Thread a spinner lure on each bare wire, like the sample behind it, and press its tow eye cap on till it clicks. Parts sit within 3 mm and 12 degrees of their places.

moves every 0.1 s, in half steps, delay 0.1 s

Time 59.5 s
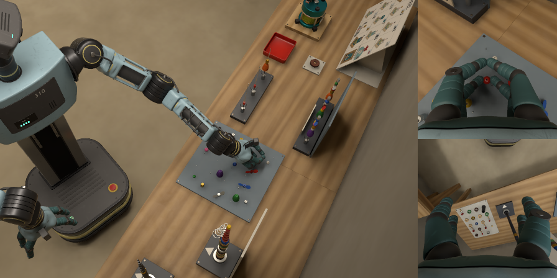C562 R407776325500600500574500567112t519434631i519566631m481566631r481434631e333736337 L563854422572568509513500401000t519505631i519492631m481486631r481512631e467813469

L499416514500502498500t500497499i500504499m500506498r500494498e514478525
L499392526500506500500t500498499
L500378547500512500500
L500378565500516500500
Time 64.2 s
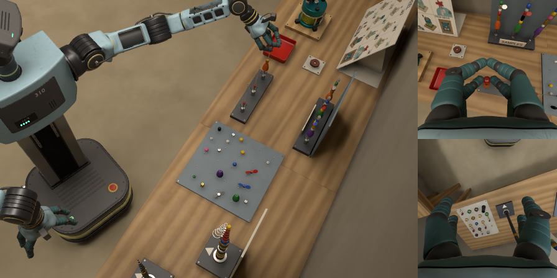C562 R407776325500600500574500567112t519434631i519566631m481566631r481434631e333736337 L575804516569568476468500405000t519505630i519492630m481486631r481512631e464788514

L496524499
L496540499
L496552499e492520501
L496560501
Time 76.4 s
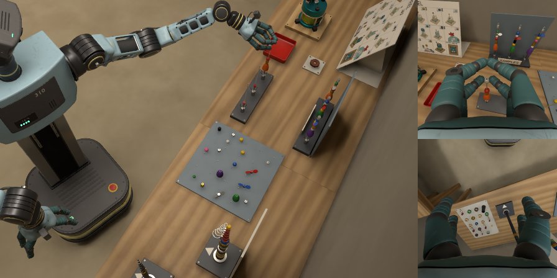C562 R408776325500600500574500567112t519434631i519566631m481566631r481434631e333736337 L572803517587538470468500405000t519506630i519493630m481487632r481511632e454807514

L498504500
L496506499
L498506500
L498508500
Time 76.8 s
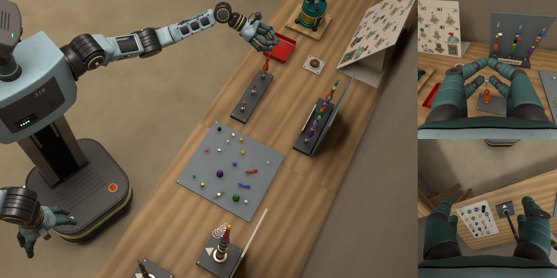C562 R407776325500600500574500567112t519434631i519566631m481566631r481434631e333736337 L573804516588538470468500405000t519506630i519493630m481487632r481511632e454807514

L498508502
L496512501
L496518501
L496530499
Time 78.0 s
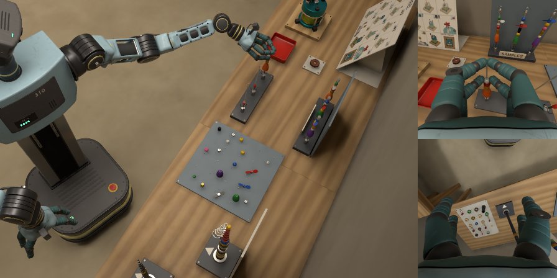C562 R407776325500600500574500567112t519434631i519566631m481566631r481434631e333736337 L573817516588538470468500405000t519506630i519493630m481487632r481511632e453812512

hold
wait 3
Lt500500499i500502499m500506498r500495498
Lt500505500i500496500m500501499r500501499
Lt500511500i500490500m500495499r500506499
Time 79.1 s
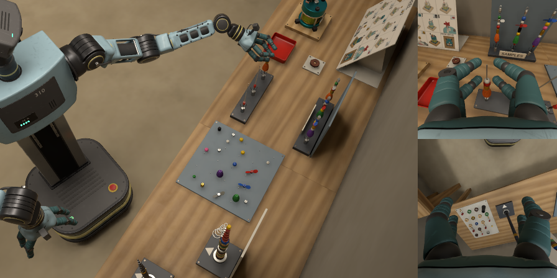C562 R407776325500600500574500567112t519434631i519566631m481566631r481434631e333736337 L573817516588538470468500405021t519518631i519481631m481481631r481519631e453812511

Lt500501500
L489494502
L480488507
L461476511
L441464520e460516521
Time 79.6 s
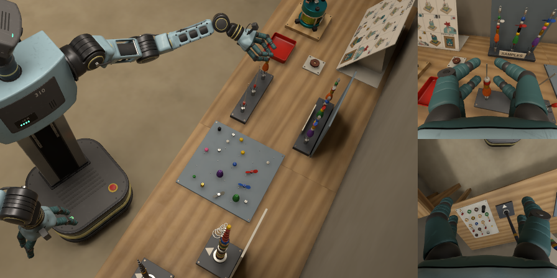C562 R408776325500600500574500567112t519434631i519566631m481566631r481434631e333736337 L571817517588538470468500405022t519519631i519481631m481480631r481519631e452812512

L420450526e444520526
L401440531
L397444508
L403462464500500500500
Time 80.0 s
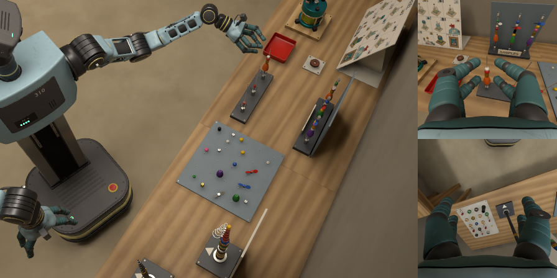C562 R407776325500600500574500567112t519434631i519566631m481566631r481434631e333736337 L556808521588538470468500405022t519519631i519481631m481480631r481519631e441817516

L420486416502496502500
L438506385501494506500
L453518369501492508500
L462524363501490508500
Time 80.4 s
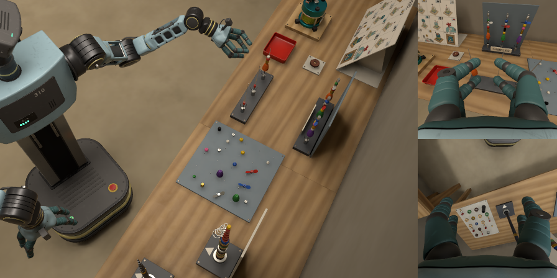C562 R407776325500600500574500567112t519434631i519566631m481566631r481434631e333736337 L546807508588540474471500404022t519519631i519481631m481480631r481519631e433823514

L466528362502490509500
L468528362502490509500e494524466
L472530363500490510500e505522464
L474532365500490510500
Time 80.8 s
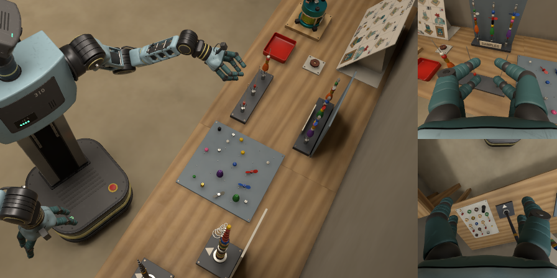C562 R407776325500600500574500567112t519434631i519566631m481566631r481434631e333736337 L540812485587545480477501403022t519519631i519481631m481480631r481519631e429828509

L476534365500490510500
L476534365502490511500
L478536366502490511500
L478536366501490508500e531514432
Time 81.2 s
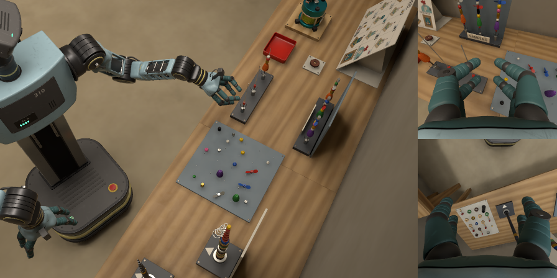C562 R407776325500600500574500567112t519434631i519566631m481566631r481434631e333736337 L537818463585550486484500401022t519519631i519481631m481480631r481519631e432832501

L480536366501490508500e532512427
L480538366501490508500e531508420
L481540369500490510500e528506412
L481542369500490510500e524502405
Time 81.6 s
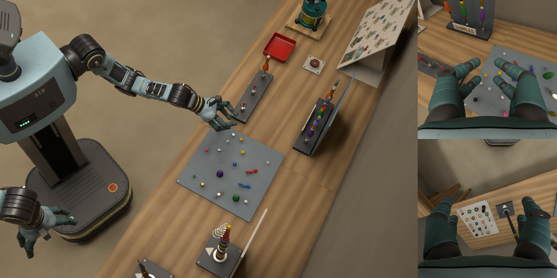C562 R407776325500600500574500567112t519434631i519566631m481566631r481434631e333736337 L534825440583555492491500400022t519519631i519481631m481480631r481519631e437834488

L481544369500490510500e520500400
L481546369500490510500e517494397
L483548369500490510500e513490397
L483550371498490510500e509482396
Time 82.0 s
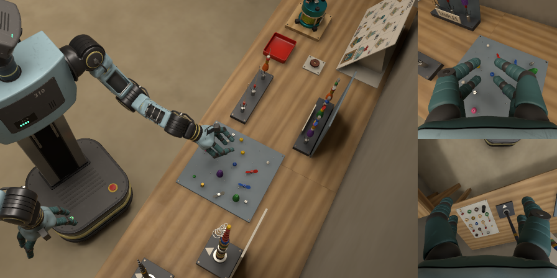C562 R407776325500600500574500567112t519434631i519566631m481566631r481434631e333736337 L531833418580559498498501400022t519519631i519481631m481480631r481519631e441835472

L485554371499490508500e507476398
L485558373499490508500e504470401
L486560388499494506500
L488558408
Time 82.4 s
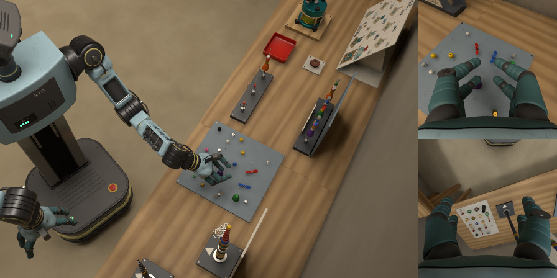C562 R407776325500600500574500567112t519434631i519566631m481566631r481434631e333735337 L529843394577563504505501400022t519519631i519481631m481480631r481519631e442830451

L491550437
L494540464
L496526487
hold
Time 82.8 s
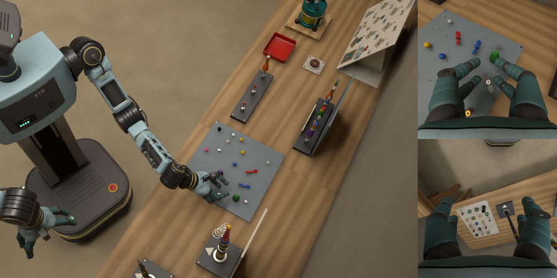C562 R407776325500600500574500567112t519434631i519566631m481566631r481434631e333735337 L528850385577564504505500400022t519519631i519481631m481480631r481519631e441827445

hold
hold
L500500502
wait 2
L498504502
L498508502
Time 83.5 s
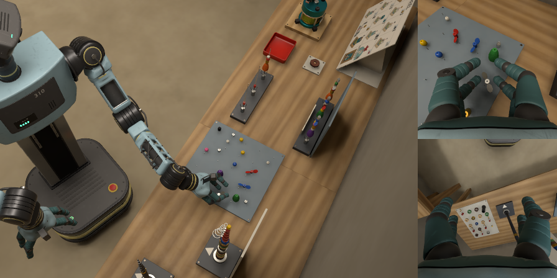C562 R407776325500600500574500567112t519434631i519566631m481566631r481434631e333735337 L528851385577564504504500400022t519519631i519481631m481480631r481519631e441828445

L498516502
L498520500
L498518500
L498514502
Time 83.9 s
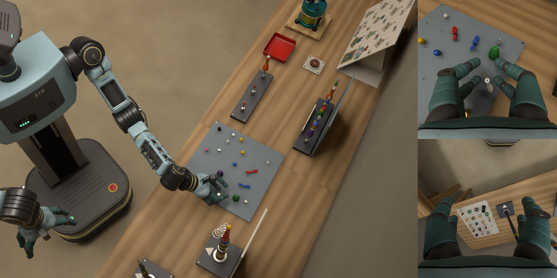C562 R407776325500600500574500567112t519434631i519566631m481566631r481434631e333735337 L527853385577564504504500400022t519519631i519481631m481480631r481519631e441828446

hold
hold
L500500502
Lm500501500
hold
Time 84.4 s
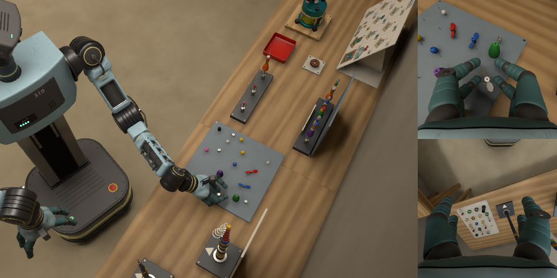C562 R407776325500600500574500567112t519434631i519566631m481566631r481434631e333735337 L527855385577564504505500400022t519519631i519481631m481481631r481519631e441828446

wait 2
Lt500495500i500506500m500505500r500495500
hold
Lt500495500i500506500m500506500r500495500
Lt500495500i500506500m500506500r500495500
Lt500495500i500506500m500506500r500495500
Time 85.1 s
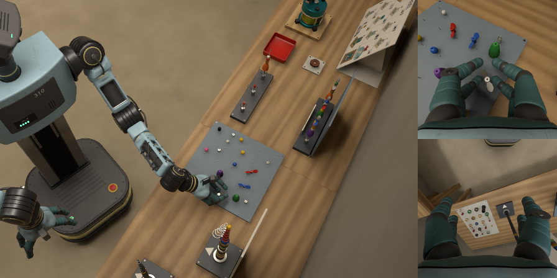C562 R407776325500600500574500567112t519434631i519566631m481566631r481434631e333735337 L527855385577564504504500400012t519514631i519486631m481484631r481515631e441828446

Lt500495500i500506500m500506500r500495500
Lt500495500i500506500m500507500r500495500
Lt500495500i500505500m500502499r500500499
L500500500t500499499i500503498m500506497r500496498
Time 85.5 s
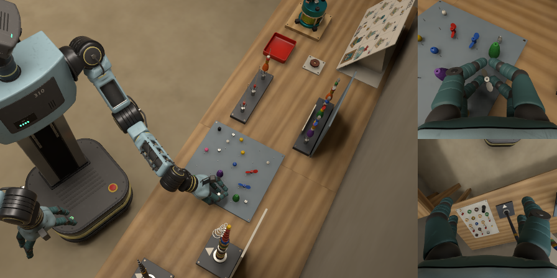C562 R407776325500600500574500567112t519434631i519566631m481566631r481434631e333735337 L527855385577564504504500400000t519508631i519493631m481488632r481511632e441828446

L500492500t500496497i500507496m500511495r500491496
L500478502t500498498i500504497m500508497r500493498
L499454506
L500432512
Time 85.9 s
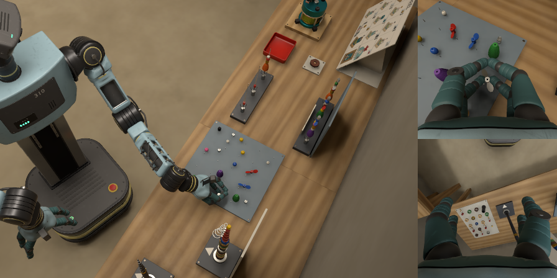C562 R407777325500600500574500567112t519434631i519566631m481566631r481434631e333735337 L527854385577564503504500400000t519507630i519494630m481489631r481511631e441828445

L506408525500502500500e517494505
L511392543500504500500e524494515
L517386562500506500500e528496527
L522392579500508500500
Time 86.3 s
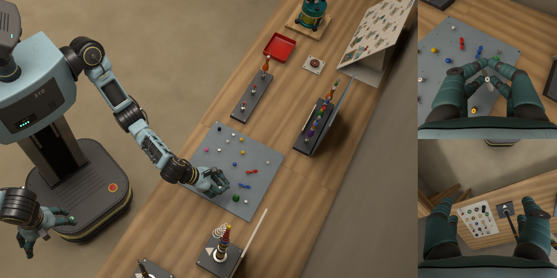C562 R407776325500600500574500567112t519434631i519566631m481566631r481434631e333735337 L528841388577564503503500400000t519507630i519494630m481489631r481511632e443827447

L527402594500510500500
L530412603500510500500
L530420611500510500500
L532426614502510498500
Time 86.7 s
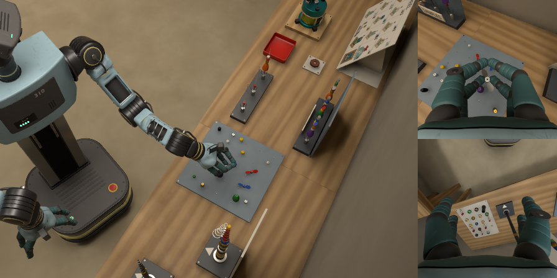C562 R407776325500600500574500567112t519434631i519566631m481566631r481434631e333735337 L532824402576565498498499400000t519507630i519494630m481489632r481511632e447828453

L533434618502510498500e532494559
L535442622502510498500e531492563
L534446624500510500500e529490562
L534450626500510500500e524488557
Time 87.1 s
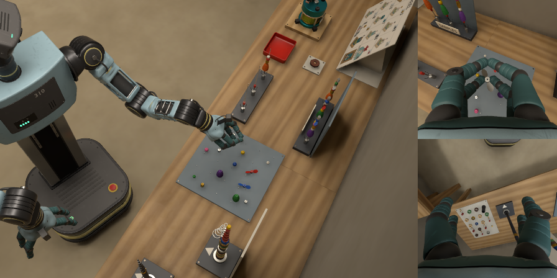C562 R407777325500600500574500567112t519434631i519566631m481566631r481434631e333736337 L538813422576564493491500400000t519507630i519494630m481489632r481511632e452827463

L534454626500510500500e522484555
L536458627500508500500e521482553
L536462627500508500500e521480551
L537466629500508500500e521478551
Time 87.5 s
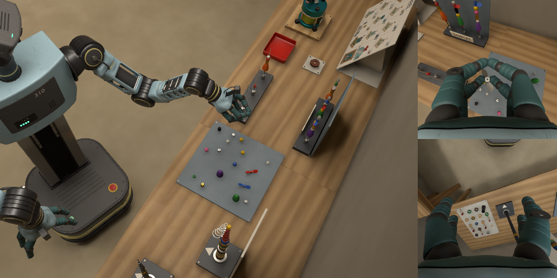C562 R407776325500600500574500567112t519434631i519566631m481566631r481434631e333735337 L544805443576565488485500401000t519507630i519494630m481489632r481511632e456825473

L535468628500510498500
L537472631500510498500
L535474630502510498500
L537478631502510500500
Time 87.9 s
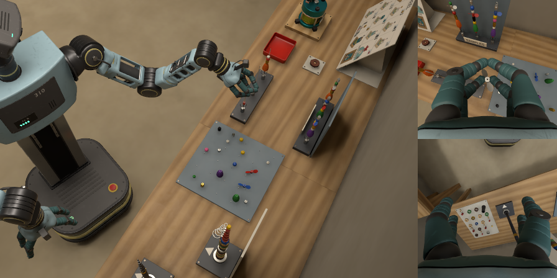C562 R407776325500600500574500567112t519434631i519566631m481566631r481434631e333735337 L551800464575564484479499402000t519507630i519494630m481489632r481511632e459821481

L537480629500510500500
L537484629500510500500
L537490631500508498500
L539494631500508498500
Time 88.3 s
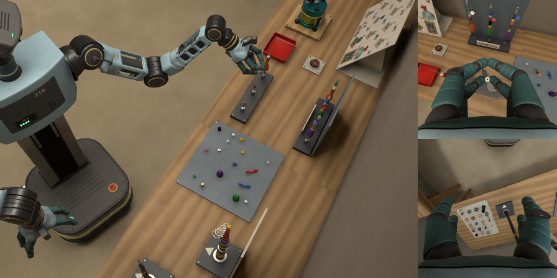C562 R407776325500600500574500567112t519434631i519566631m481566631r481434631e333735337 L558797486573565479473499404000t519507630i519494630m481489632r481511632e463814489

L539500629500506498500
L541508623502506500500
L536516606
L530524583
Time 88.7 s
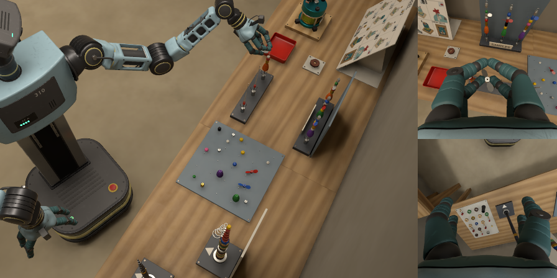C562 R407776325500600500574500567112t519434631i519566631m481566631r481434631e333735337 L565797507572564475468499405000t519507630i519494630m481489632r481511632e467805497

L519524552
L511520528
hold
hold
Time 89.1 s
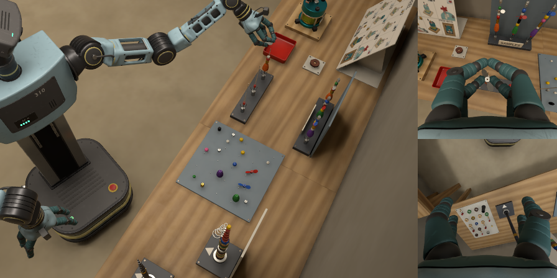C562 R407776325500600500574500567112t519434631i519566631m481566631r481434631e333735337 L570801519572565475467500406000t519507630i519494630m481489632r481511632e468798502

L498500500
hold
hold
L505498495
L512500490
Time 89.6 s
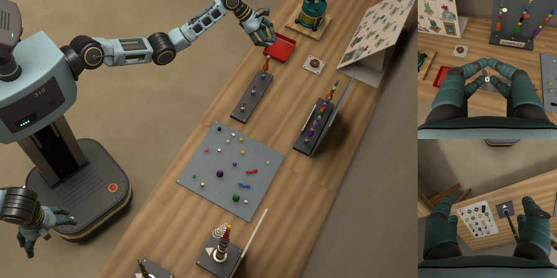C562 R407776325500600500574500567112t519434631i519566631m481566631r481434631e333735337 L570802519572565475468500405000t519507630i519494630m481489632r481511632e468798501

L517500487
L517500487
L512500490
L508502491
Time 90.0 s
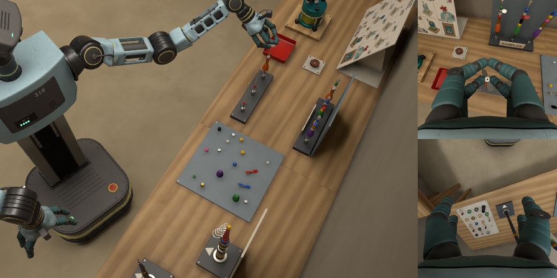C562 R407776325500600500574500567112t519434631i519566631m481566631r481434631e333735337 L573802517572565475468500405000t519507630i519494630m481489632r481511632e469797501

L503506494t500499500
L500506498
L498504500
L496504501t500498499
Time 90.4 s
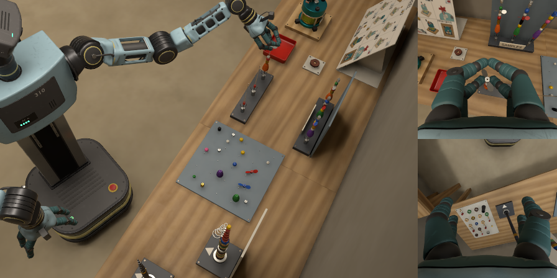C562 R407776325500600500574500567112t519434631i519566631m481566631r481434631e333735337 L574803516572565475468500405000t519508631i519494630m481489632r481511632e470796501

L496506499
L496508499
L496516499
L496524501
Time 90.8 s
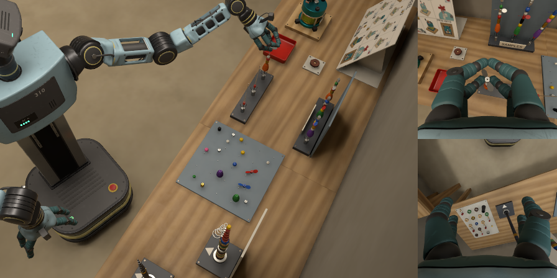C562 R407776325500600500574500567112t519434631i519566631m481566631r481434631e333735337 L574805516572565475468500405000t519507630i519494630m481489632r481511632e469797500

L496536501
L498544502
L498540500
L496532499
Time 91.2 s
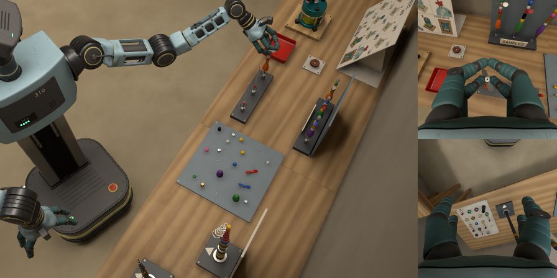C562 R407776325500600500574500567112t519434631i519566631m481566631r481434631e333735337 L574810516572565475467500405000t519507630i519494630m481489632r481511632e469799500

hold
hold
hold
L498498500
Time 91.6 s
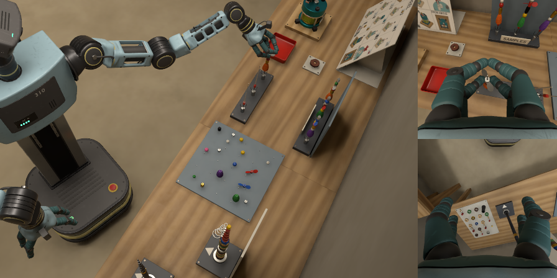C562 R407776325500600500574500567112t519434631i519566631m481566631r481434631e333735337 L574815516572565475468500405000t519507630i519494630m481489632r481511632e468801499

hold
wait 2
Lt500499500i500502499m500505498r500495498
Lt500504500i500496500m500500499r500500499
Lt500509500i500490500m500495499r500505499
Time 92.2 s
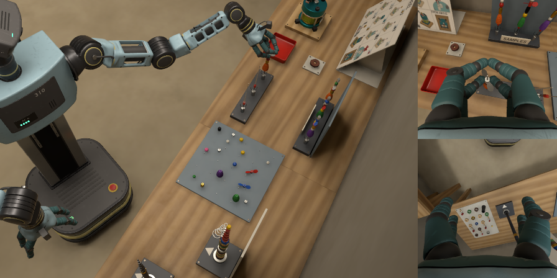C562 R407776325500600500574500567112t519434631i519566631m481566631r481434631e333735337 L574815516572565475468500405000t519508631i519494630m481489632r481511632e468801499

Lt500510501i500488501m500493500r500507500
Lm500493500r500507500
Lm500496500r500504500
hold
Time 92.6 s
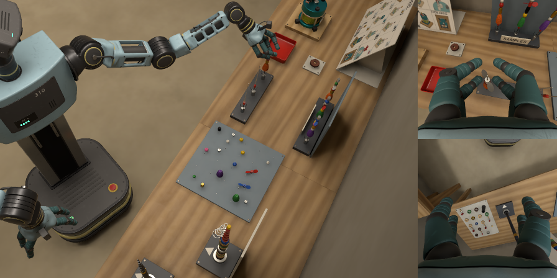C562 R407776325500600500574500567112t519434631i519566631m481566631r481434631e333735337 L574815516572565475468500405019t519518631i519483631m481482631r481518631e468801499

hold
Le497500508
Le491500519
Le487498526
L489492504
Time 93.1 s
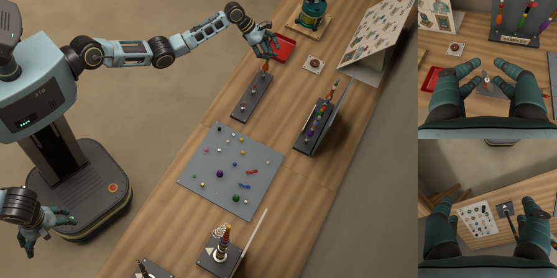C562 R407776325500600500574500567112t519434631i519566631m481566631r481434631e333736337 L574815516572565475468500405020t519518632i519482631m481481631r481519631e467801500

L479486506
L460480499
L442480485
L424486458498500498500e455574488
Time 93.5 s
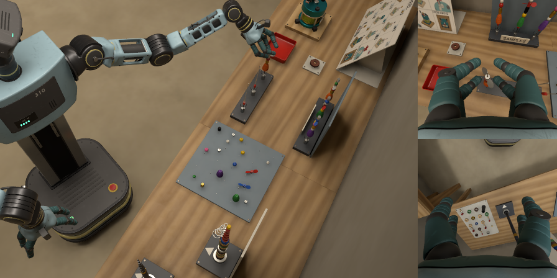C562 R407776325500600500574500567112t519434631i519566631m481566631r481434631e333736337 L572813517572565475468500405020t519518632i519482631m481481631r481519631e465803503

L413496431497498495500e442590475
L411508407497498493500
L413516395498498491500
L419522388496498491500
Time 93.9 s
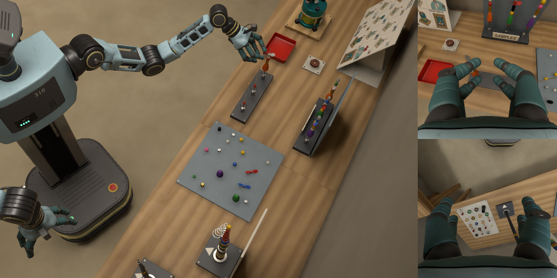C562 R407776325500600500574500567112t519434631i519566631m481566631r481434631e333735337 L559812507574563476469500405020t519518632i519482631m481481631r481519631e456817500

L424524384496498491500
L428526383496498491500
L430526382496498491500
L430528382496498491500
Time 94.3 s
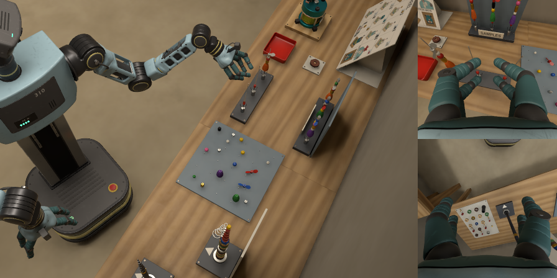C562 R407776325500600500574500567112t519434631i519566631m481566631r481434631e333735337 L546816488578558477471501404020t519518632i519482631m481481631r481519631e444830490

L431530380496498491500
L432532380496498489500e411536443
L434534380496498489500e408528445
L436534381496496489500e409520443
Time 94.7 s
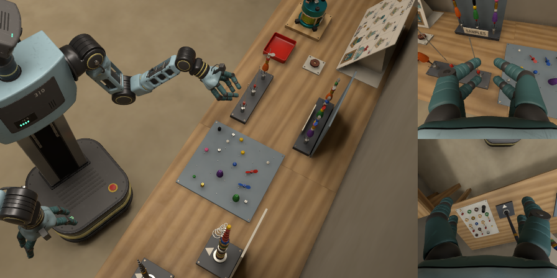C562 R407776325500600500574500567112t519434631i519566631m481566631r481434631e333735337 L535821469581553477473501404020t519518632i519482631m481481631r481519631e430838480

L436536383496498491500
L438538383496498491500
L438538383496498491500e413500456
L440542383498496491500e425496486
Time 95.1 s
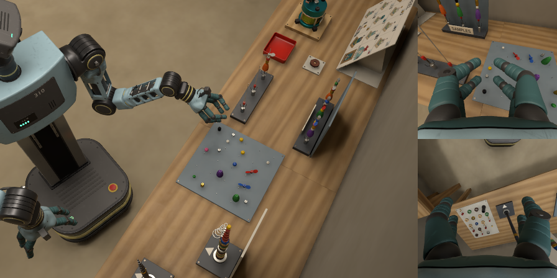C562 R407776325500600500574500567112t519434631i519566631m481566631r481434631e333736337 L524828446585547478475500403020t519518632i519482631m481481631r481519631e410841468

L440542383498496489500e443496512
L442546384498498489500e458496521
L444548386496498489500e472498517
L444552386498498491500e487500514
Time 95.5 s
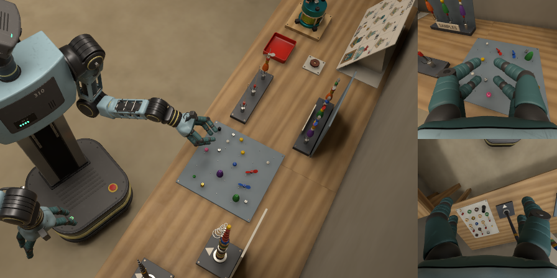C562 R407776325500600500574500567112t519434631i519566631m481566631r481434631e333735337 L515834429588543480478501402020t519518632i519482631m481481631r481519631e402840469

L445558388498498491500e496500501
L451558402e504500499
L462556420e504500491
L473546446
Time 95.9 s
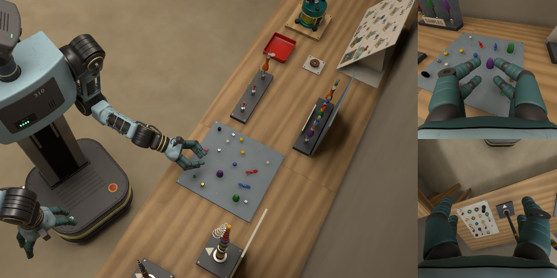C562 R407777325500600500574500567112t519434631i519566631m481566631r481434631e333736337 L506843410591538481480501402020t519518632i519482631m481481631r481519631e400840470

L485536471498502500500
L492522488
hold
L500504502
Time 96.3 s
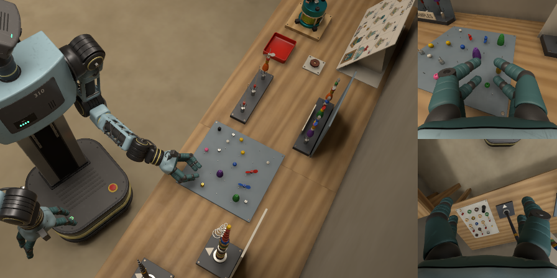C562 R407777325500600500574500567112t519434631i519566631m481566631r481434631e333735337 L503850403591537481479500402020t519518632i519482631m481481631r481519631e400840468

hold
hold
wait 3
L501498504
hold
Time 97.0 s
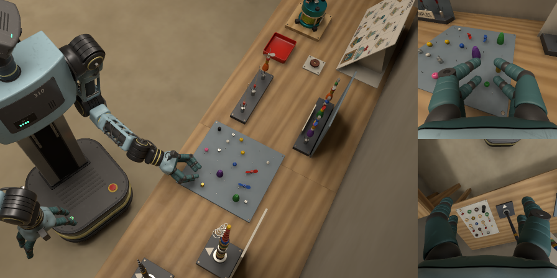C562 R407776325500600500574500567112t519434631i519566631m481566631r481434631e333735337 L503851403591537480479500402020t519518632i519482631m481481631r481519631e400840468

hold
hold
L500500502
L500504502
L500510502
